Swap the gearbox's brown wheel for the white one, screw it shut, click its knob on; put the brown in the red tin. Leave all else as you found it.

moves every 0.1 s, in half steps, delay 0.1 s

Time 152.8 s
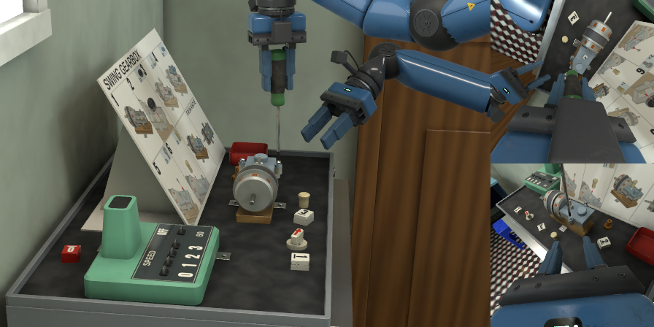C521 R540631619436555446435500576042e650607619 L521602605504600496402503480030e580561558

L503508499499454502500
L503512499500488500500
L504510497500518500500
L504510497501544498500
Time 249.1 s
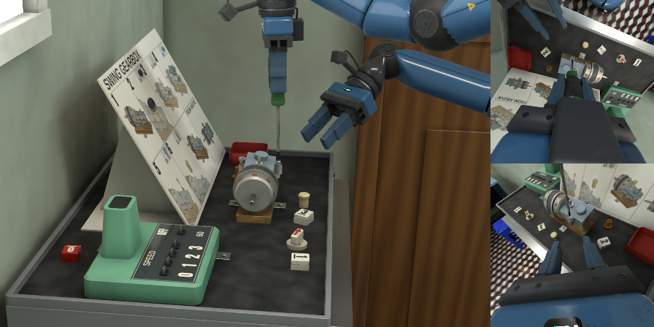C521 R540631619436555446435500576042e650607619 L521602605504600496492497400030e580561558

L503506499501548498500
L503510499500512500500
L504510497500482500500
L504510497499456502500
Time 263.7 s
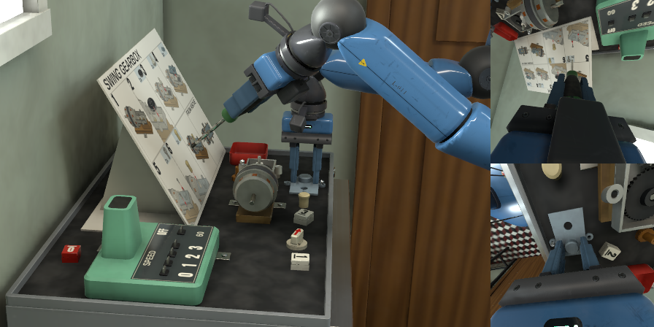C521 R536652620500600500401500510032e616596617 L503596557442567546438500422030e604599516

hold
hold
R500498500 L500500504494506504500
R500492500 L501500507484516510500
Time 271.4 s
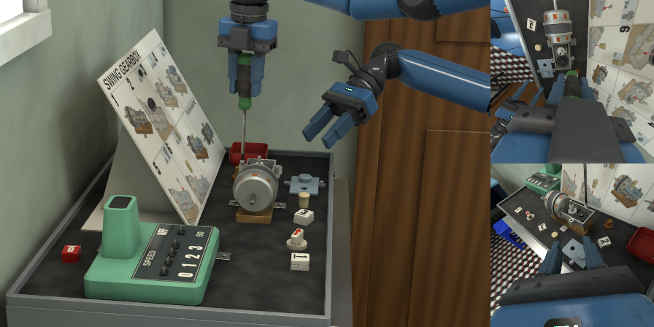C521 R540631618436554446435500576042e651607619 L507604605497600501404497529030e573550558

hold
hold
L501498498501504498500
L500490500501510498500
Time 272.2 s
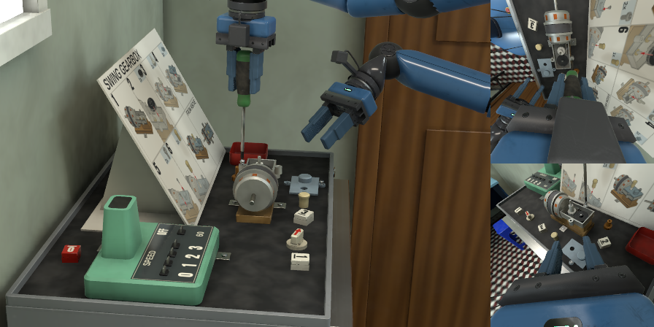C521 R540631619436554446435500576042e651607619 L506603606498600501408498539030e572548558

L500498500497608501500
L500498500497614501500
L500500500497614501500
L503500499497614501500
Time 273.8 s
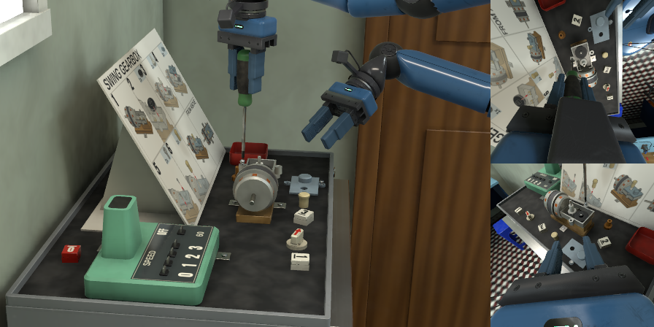C521 R540631619436554446435500576042e651607619 L507603606499600501575502434030e572548558

L501500498499614502500
L500500500497614501500
L500500500497600501500
L500500500499582502500
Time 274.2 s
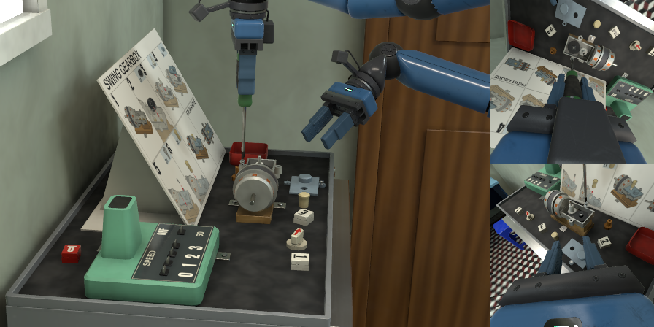C521 R540631618436554446435500576042e651607619 L507603605499600501497501400030e572548558

L501506498499548502500
L504512497500512500500
L504510497500480500500
L504510497501456498500
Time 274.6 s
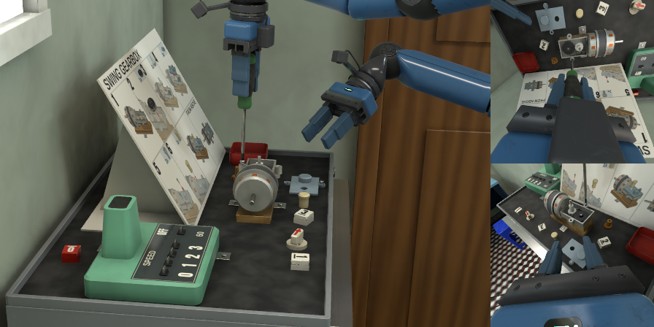C521 R540631619436554446435500576042e651607619 L507604605498600501460500409030e573549558

L504512497501428498500
L504512497502404496500
L504512497502390496500
L503512499500384496500
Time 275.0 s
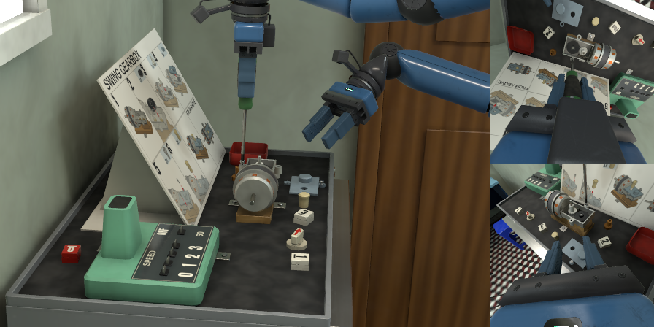C521 R540631618436554446435500576042e651607619 L507604605497600502510502401030e573551558

L503512499500384496500
L503512499502382496500
L504512497502382496500
L503512499502384496500
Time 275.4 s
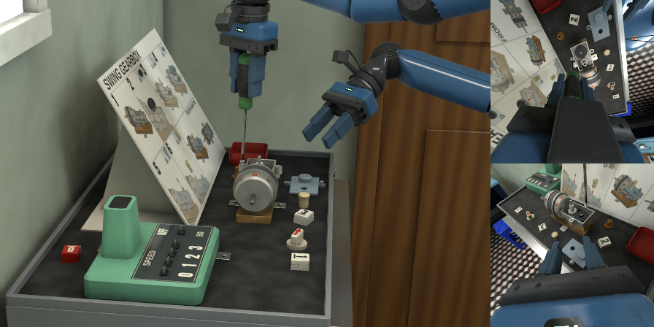C521 R540631618436554446435500576042e651607619 L507604605497600502583503445030e573551558

L503512499502382496500
L501512498503382495500
L501512498503382495500
L501512498502384496500
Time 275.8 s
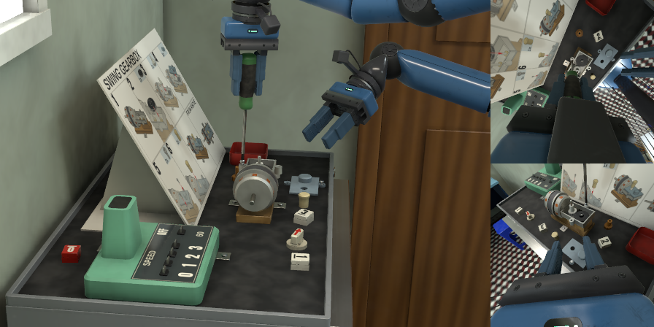C521 R540631618436554446435500576042e651607619 L507604605497600502595502530030e573551558

L503512499502384496500
L501512498502382496500
L501512498503382495500
L502512496503382495500
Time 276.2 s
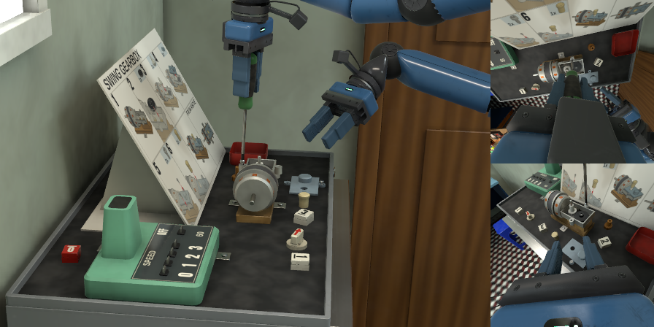C521 R540631618436554446435500576042e651607619 L507604606497600502537500593030e573551558

L502512496502382496500
L502512496502382496500
L501512498502384496500
L501512498502386496500
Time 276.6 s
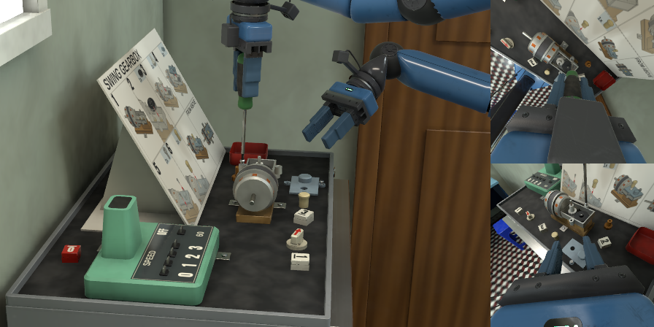C521 R540631618436554446435500576042e651607619 L507604605497600502450497587030e573551558

L501510498502398496500
L501508498500416496500
L501506498499450497500
hold
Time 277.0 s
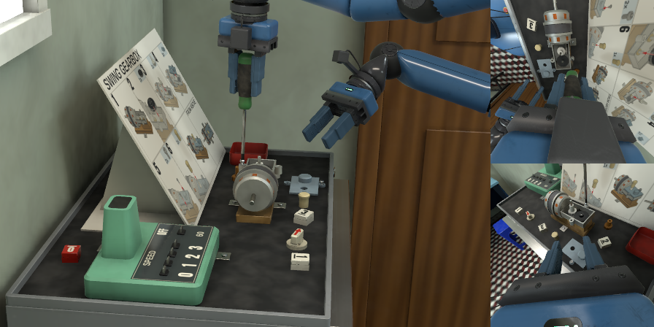C521 R540631618436554446435500576042e651607619 L507604605497600502406497535030e573550558

hold
hold
L500498500499502497500
L498490499499508497500
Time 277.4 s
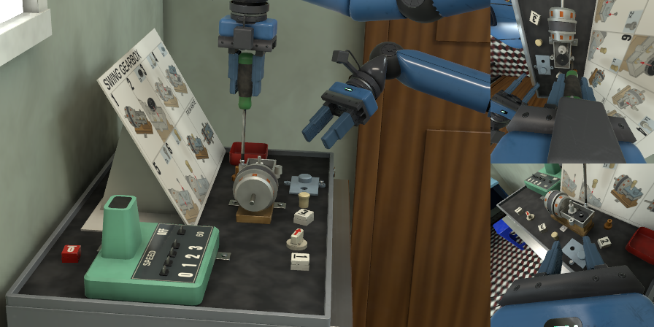C521 R540631619436554446435500576042e651607619 L507604605497600501403497522030e573550558

L500488500500520500500
L500492500500538500500
L502496501497568501500
L502496501499594502500
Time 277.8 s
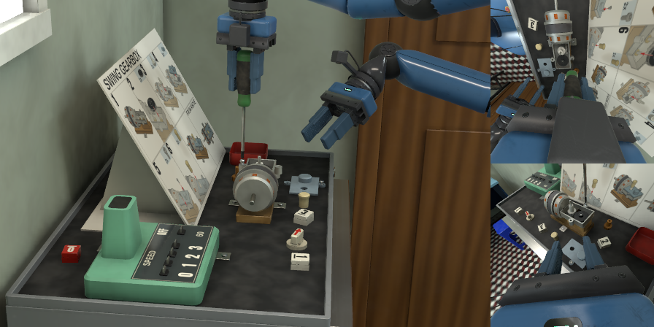C521 R540631619436554445435500576042e651607619 L506603606498600501406498534030e572549558

L502500501499606502500
L500500500497612501500
L500500500497614501500
L500498500497616501500
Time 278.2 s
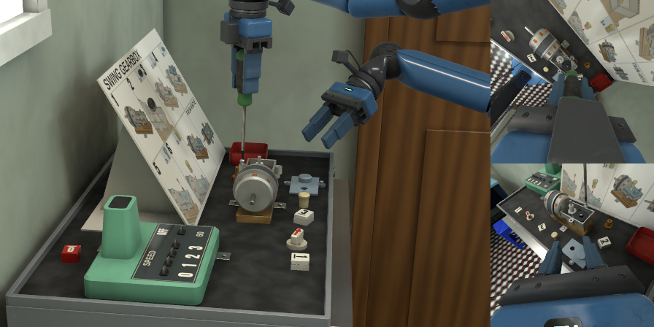C521 R540631619436554446435500576042e651607619 L507603606498600501452498588030e572549558

L500498500497616501500
L502498501499616502500
L503498499499614502500
L503500499497614501500
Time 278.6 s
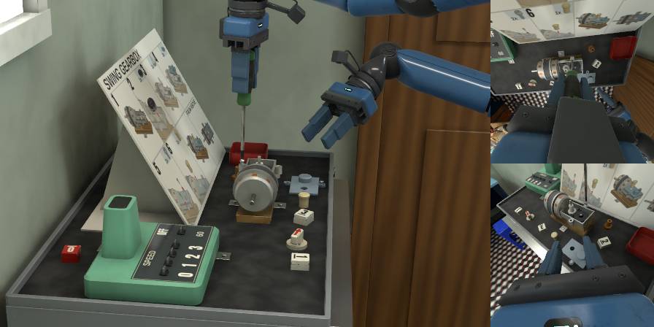C521 R540631619436554446435500576042e651607619 L506603606498600501539499592030e572548558

L501500498497616501500
L500498500497616501500
L500498500497616501500
L502498501499616502500
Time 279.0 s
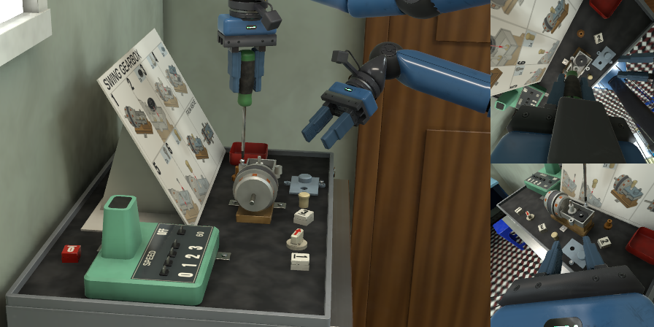C521 R540631619436554446435500576042e651607619 L507603606499600501598501517030e572548558

L503500499499614502500
L501500498499614502500
L501498498499616502500
L501498498496616503500
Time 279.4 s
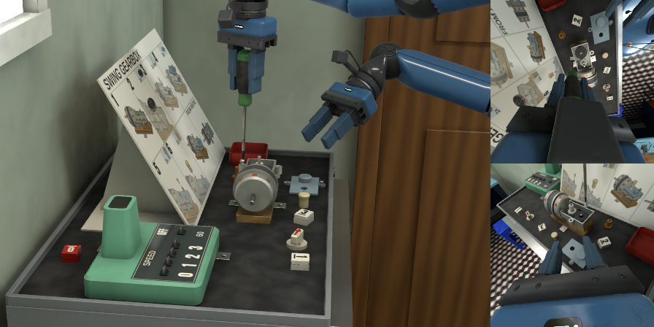C521 R540631619436554446435500576042e651607619 L507603606499600502575502434030e572549558

L500498500496614503500
L500498500497612501500
L500500500499602502500
L500502500500582500500
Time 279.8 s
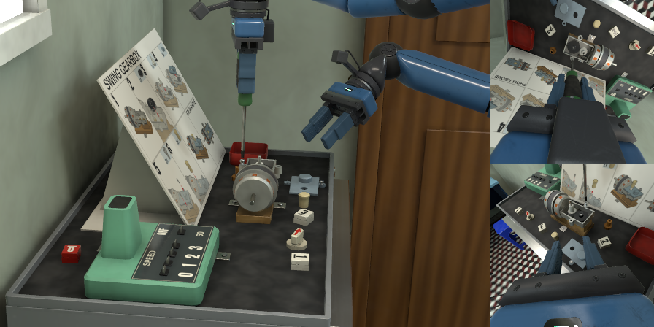C521 R540631618436554446435500576042e651607619 L507603606498600501508501400030e572548558

L501508498500546500500
L502512496500512500500
L504510497500482500500
L504510497500456500500
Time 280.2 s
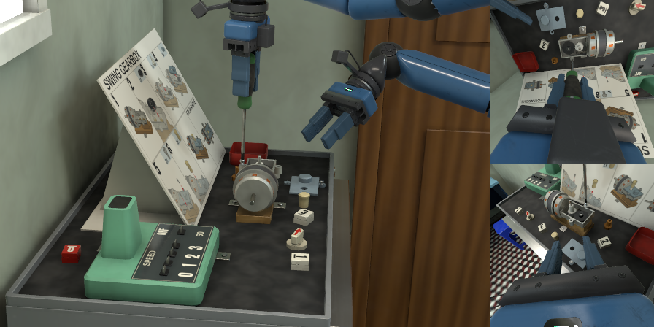C521 R540631619436554446435500576042e651607619 L507604605498600501460501409030e573549558

L504510497501428498500
L504512497502404496500
L504512497502390496500
L503512499500384496500
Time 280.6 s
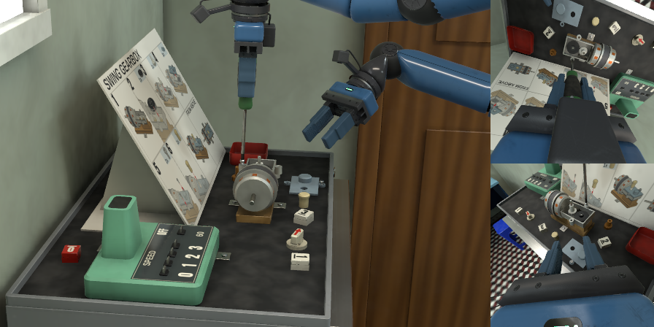C521 R540630618436554446435500576042e651607619 L507604605497600502500502400030e573551558

L503512499500384496500
L503512499502384496500
L503512499502382496500
L503512499502382496500
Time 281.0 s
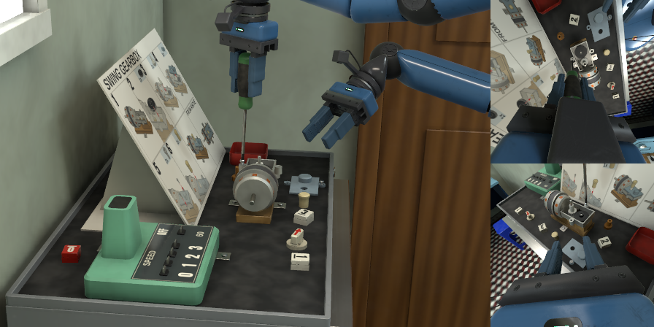C521 R540631618436554446435500576042e651607619 L507604605497600502583504445030e573551558

L503512499502382496500
L501512498503384495500
L501512498503384495500
L501512498502382496500
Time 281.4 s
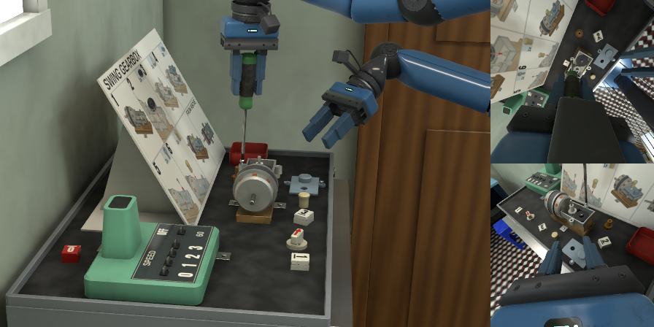C521 R540631618436554446435500576042e651607619 L507604606497600502598503519030e573551558

L503512499502382496500
L501512498502382496500
L501512498502384496500
L502512496502384496500
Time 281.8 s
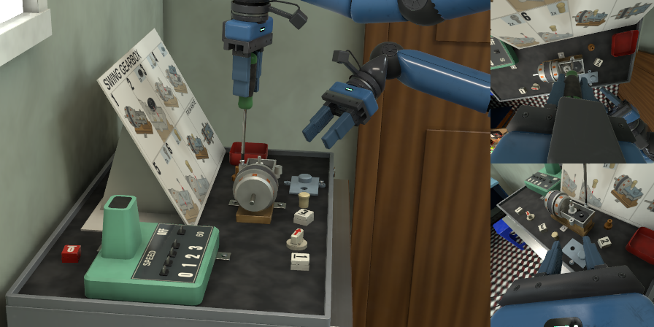C521 R540630618436554446435500576042e651607619 L507604606497600502536499593030e573551558

L502512496502382496500
L502512496503382495500
L502512496503382495500
L502512496502384496500
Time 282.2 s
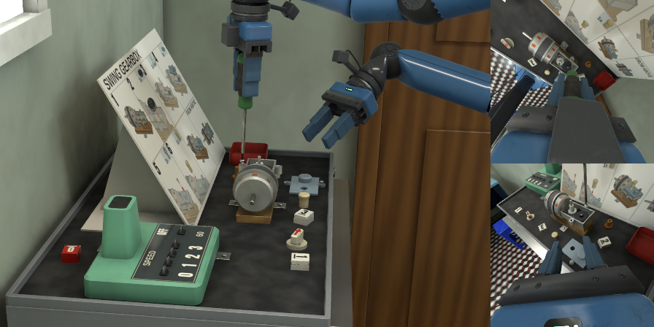C521 R540631618436554446435500576042e651607619 L507604605497600502451497587030e573551558

L503510499500398496500
L500508500500416496500
L501506498499452497500
L503506499499484497500
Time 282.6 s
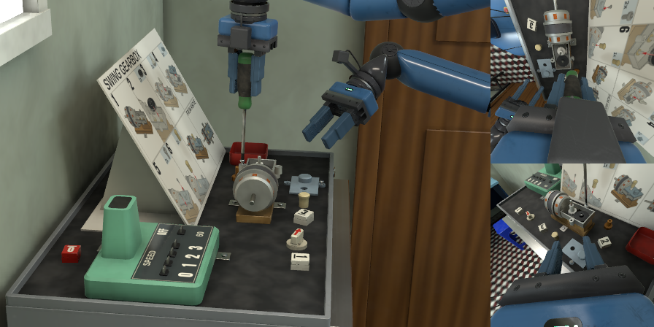C521 R540631618436554446435500576042e651607619 L507604605497600502406497535030e573549558

hold
hold
L501498498500502500500
L500490500500508500500
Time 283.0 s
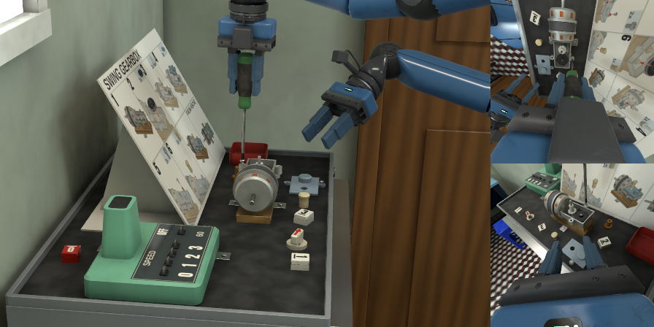C521 R540631618436554446435500576042e651607619 L507604606498600501402498522030e573549558

L499488502498522499500
L499492502498538499500
L500496500499566502500
L501498498499594502500
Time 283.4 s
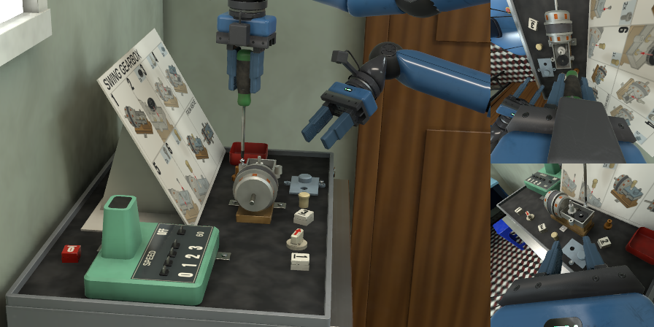C521 R540631619436554446435500576042e651607619 L506603606498600501408498538030e572548559

L503500499497608501500
L502498501497612501500
L502498501497614501500
L500498500497616501500
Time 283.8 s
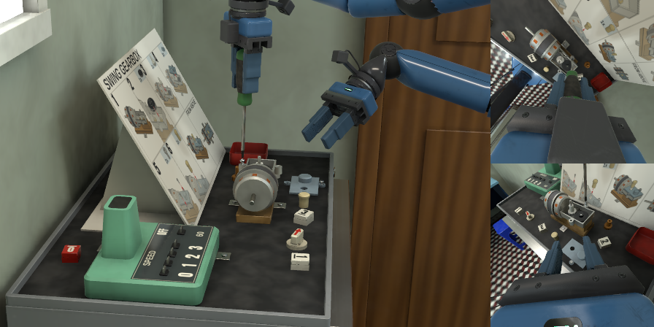C521 R540631618436554446435500576042e651607619 L506603606498600501462498593030e572549558

L500500500497616501500
L502500501499614502500
L502498501499614502500
L501498498497616501500
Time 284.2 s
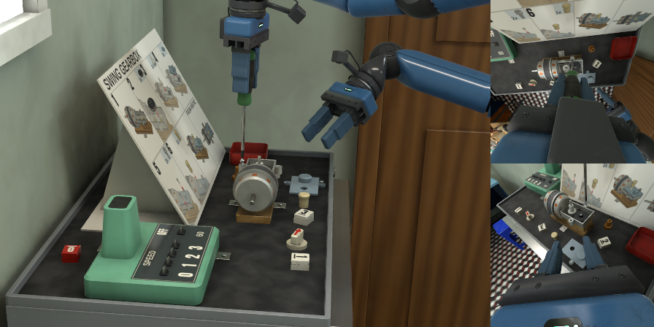C521 R540631619436554446435500576042e651607619 L506603606498600502548500588030e573549558

L501500498497616501500
L503500499497616501500
L502498501497616501500
L500498500497616501500
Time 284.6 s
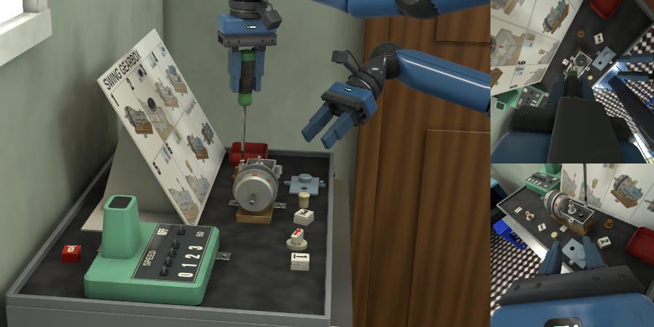C521 R540631618436554446435500576042e651607619 L507603606498600502596501528030e572549558

L501498498499614502500
L501498498499614502500
L501500498499616502500
L500498500497616501500
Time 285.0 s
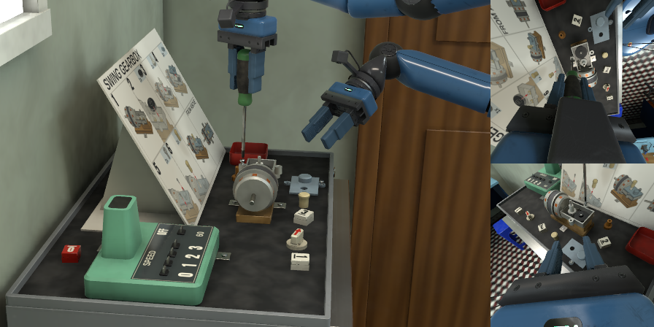C521 R540631619436554446435500576042e651607619 L507603606499600501575502434030e572549558

L500500500497614501500
L500498500499612502500
L500500500499600502500
L500502500499582502500
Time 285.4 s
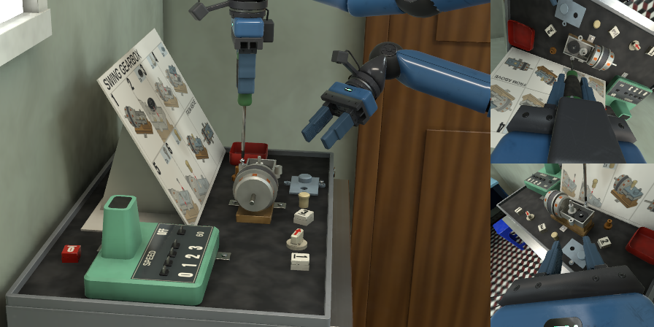C521 R540631619436554446435500576042e651607619 L507603605499600501497501400030e572548558

L503506499500548500500
L504512497500512500500
L504510497500482500500
L504510497501456498500
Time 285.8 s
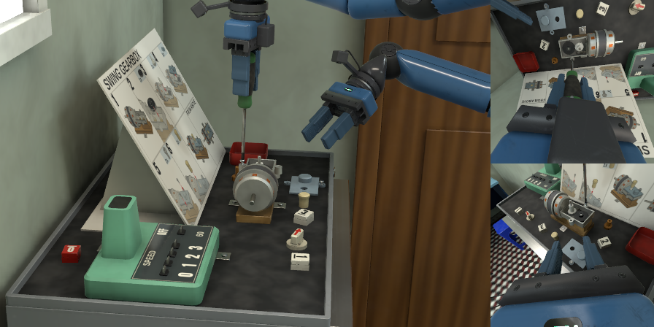C521 R540631618436554446435500576042e651607619 L507604605498600501460501408030e573549558

L504512497501426498500
L504512497501404498500
L504512497502392496500
L503512499502384496500
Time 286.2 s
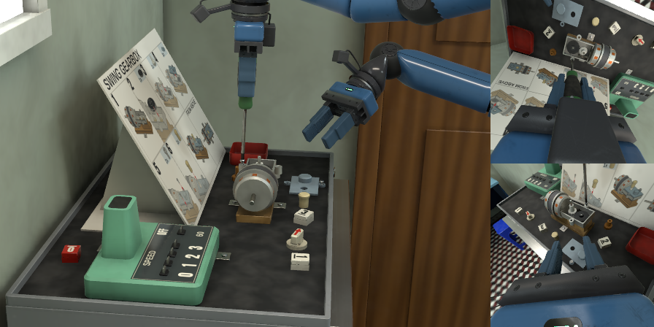C521 R540630618436554446435500576042e651607619 L507604605497600502510502401030e573551558

L503512499500382496500
L503512499500382496500
L503512499503382495500
L502512496502384496500
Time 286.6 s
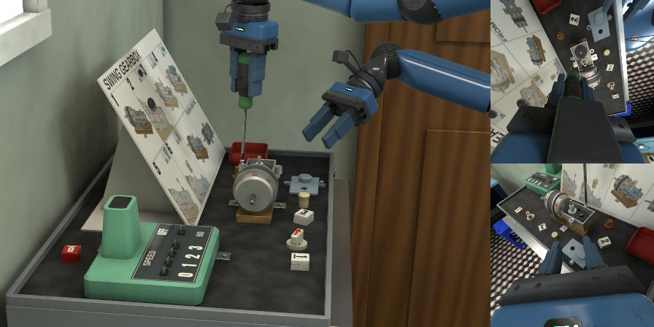C521 R540631618436554446435500576042e651607619 L507604606497600502583503445030e573551558

L502512496502384496500
L501512498503382495500
L501512498503382495500
L503512499500384496500
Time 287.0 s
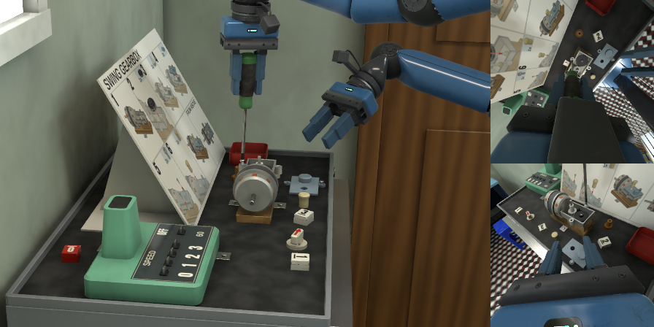C521 R540631618436554446435500576042e651607619 L507604605497600502595502530030e573551558

L503512499500382496500
L501512498502382496500
L502512496502384496500
L502512496502384496500
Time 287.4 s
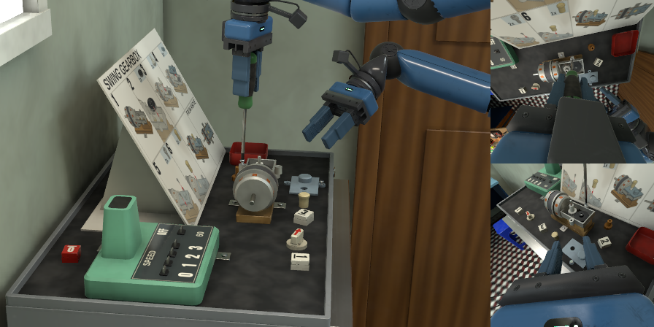C521 R540631618436554446435500576042e651607619 L507604606497600502546500589030e573551558

L502512496502384496500
L502512496502382496500
L502512496502382496500
L502512496502386496500
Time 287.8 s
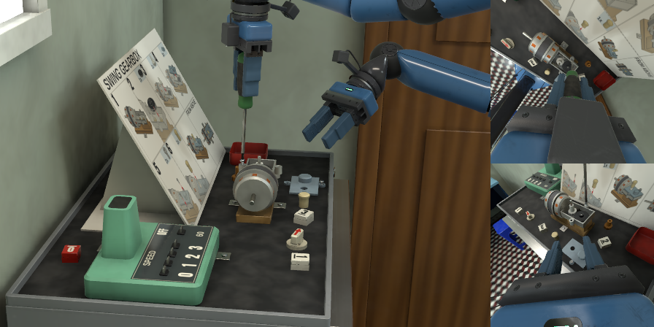C521 R540631618436554446435500576042e651607619 L507604606497600502451497587030e573551558

L501510498502398496500
L501508498502416496500
L501506498500450496500
L501506498499482497500
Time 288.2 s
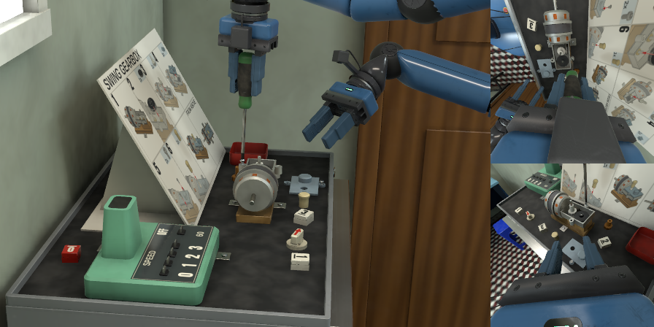C521 R540631618436554446435500576042e651607619 L507604605497600502406497535030e573550558

hold
hold
hold
L500498500498504499500
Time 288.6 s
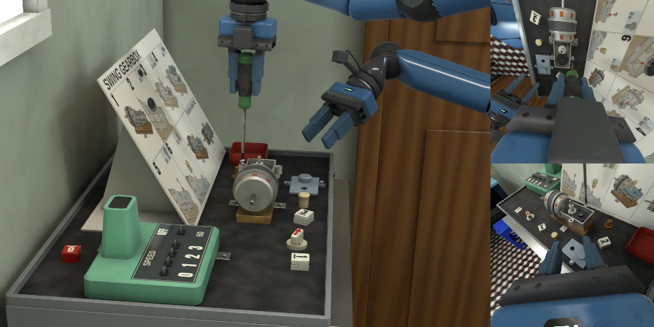C521 R540631619436554446435500576042e651607619 L507604605498600501402497522030e573550558

L497490501498510499500
L498488499498520499500
L500492500500538500500
L502496501500568500500
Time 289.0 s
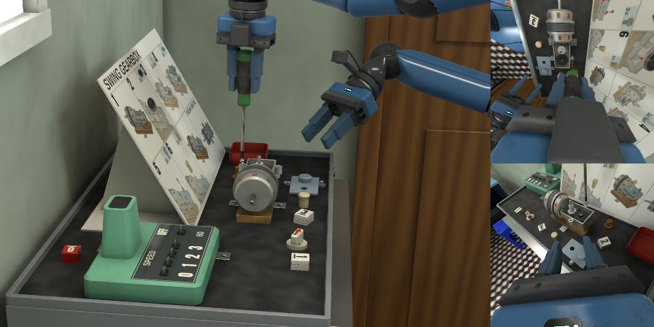C521 R540631619436554446435500576042e651607619 L506603606498600501404498527030e572548558

L502498501497594501500
L502498501497606501500
L502498501499612502500
L500500500499614502500
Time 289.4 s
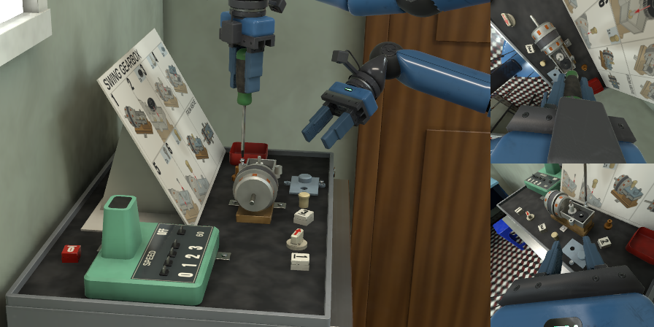C521 R540631618436554446435500576042e651607619 L506602606498600501435498576030e572548559

L501500498497614501500
L501498498497616501500
L502498501497616501500
L502498501497616501500
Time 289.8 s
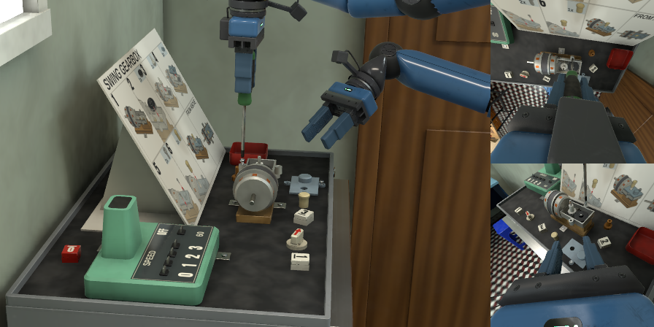C521 R540631619436554446435500576042e651607619 L506602606498600501528499596030e572549558

L502498501497614501500
L501498498497614501500
L501500498499616502500
L501500498499616502500
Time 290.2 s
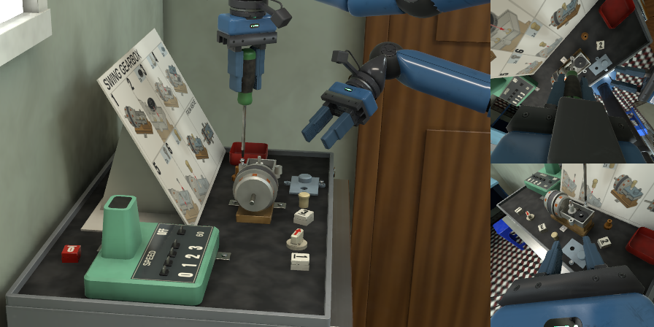C521 R540631619436554446435500576042e651607619 L507602606498600501592501539030e572548558

L500498500497616501500
L500498500497614501500
L502498501499614502500
L503500499499616502500
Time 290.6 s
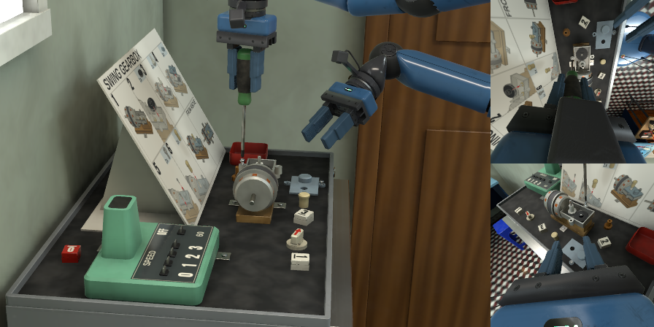C521 R540631618436554446435500576042e651607619 L507602606499600501593502462030e572548558

L501500498499616502500
L499498497497616501500
L500498500497612501500
L500500500499600502500
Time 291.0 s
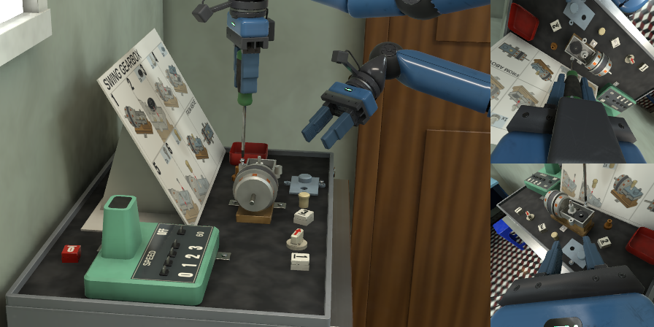C521 R540631619436554446435500576042e651607619 L507602605499600501518501402030e572548558

L500502500499582502500
L501508498499546502500
L503512499500512500500
L504510497500484500500
